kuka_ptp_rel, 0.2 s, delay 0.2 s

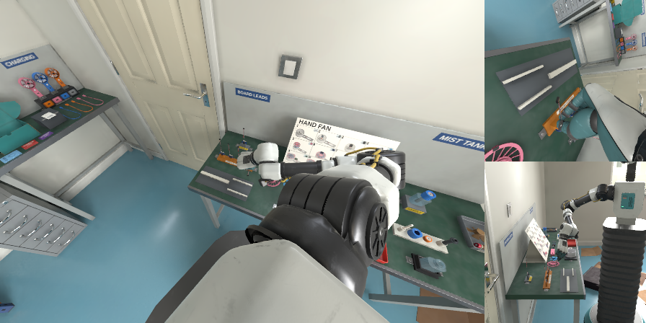R joints -38 62 122 21 -44 -1, 321 -420 903, 11 -45 -88, 80 56 -19, 0, tips 15 37 125, 17 51 125, 7 44 69, -10 41 61, -22 40 55. Torso joints 444. Base. Head -48 52. Camera 39 -61 1540, 41 -45 -79, -74 -67 0

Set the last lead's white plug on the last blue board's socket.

PTP_REL {A1 5.49, A2 0.87, A3 -4.96, A4 16.21, A5 -1.06, A6 -8.07}
